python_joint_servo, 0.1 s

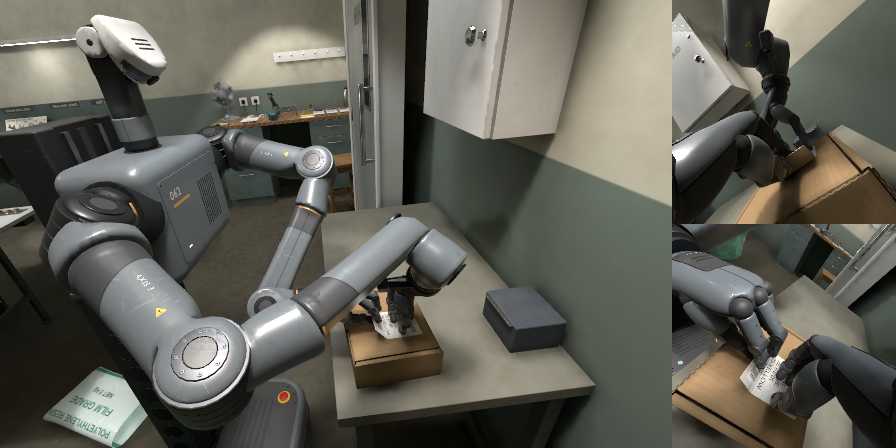R joints 56 48 -53 92 98 -80 -51, 548 -101 90, -6 -15 -99, -20 97 -14, 18, tips 17 29 124, 25 63 124, 6 64 124, -14 65 121. L joints 87 7 -116 102 18 -115 141, 491 -101 102, 69 16 -71, -69 -17 -70, 0, tips 16 -41 123, 24 -54 125, 6 -54 122, -14 -43 57. Torso joints 621. Base. Camera 490 -583 589, -10 88 -47, 99 7 -8
right.servo_j([0.985, 0.830, -0.929, 1.612, 1.710, -1.389, -0.889])
right.gripper.move(0.018)
right.move_thumb(0.017, 0.029, 0.124)
right.move_index(0.025, 0.063, 0.124)
right.move_middle(0.006, 0.064, 0.124)
right.move_ring(-0.014, 0.065, 0.121)
left.servo_j([1.513, 0.120, -2.023, 1.774, 0.321, -2.011, 2.469])
left.gripper.move(0.000)
left.move_thumb(0.016, -0.041, 0.123)
left.move_index(0.024, -0.054, 0.125)
left.move_middle(0.006, -0.054, 0.122)
left.move_ring(-0.014, -0.043, 0.057)
torso.move(0.621)
base.move(0.000, 0.000, 0.000)

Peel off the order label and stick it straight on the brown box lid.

right.servo_j([0.983, 0.831, -0.932, 1.612, 1.706, -1.386, -0.890])
right.gripper.move(0.020)
right.move_index(0.025, 0.066, 0.125)
right.move_middle(0.006, 0.065, 0.125)
right.move_ring(-0.015, 0.066, 0.121)
left.servo_j([1.514, 0.120, -2.020, 1.777, 0.321, -2.014, 2.467])
left.move_thumb(0.016, -0.039, 0.123)
left.move_index(0.024, -0.056, 0.125)
left.move_middle(0.006, -0.056, 0.122)
left.move_ring(-0.013, -0.042, 0.057)
base.move(0.000, 0.000, 0.001)
